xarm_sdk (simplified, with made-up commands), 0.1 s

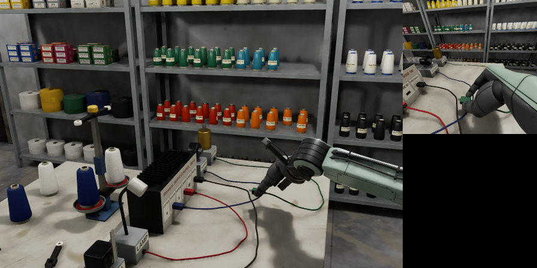R 596 -179 74, 60 -1 -80, -2 -100 0, 4, tips 20 39 149, 22 71 151, 8 54 76, -14 51 67. Camera 316 767 599, 41 -84 -34, -90 -43 -3
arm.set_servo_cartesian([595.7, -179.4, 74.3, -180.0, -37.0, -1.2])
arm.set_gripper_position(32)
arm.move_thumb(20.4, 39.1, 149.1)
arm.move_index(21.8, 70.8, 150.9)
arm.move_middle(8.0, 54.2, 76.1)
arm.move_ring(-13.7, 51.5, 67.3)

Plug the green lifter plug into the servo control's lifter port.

arm.set_servo_cartesian([599.0, -179.0, 77.1, -180.0, -37.0, -1.2])
arm.set_gripper_position(0)
arm.move_thumb(20.8, 52.0, 145.3)
arm.move_index(23.9, 58.1, 147.1)
arm.move_middle(7.9, 54.2, 76.0)
arm.move_ring(-13.7, 51.5, 67.2)
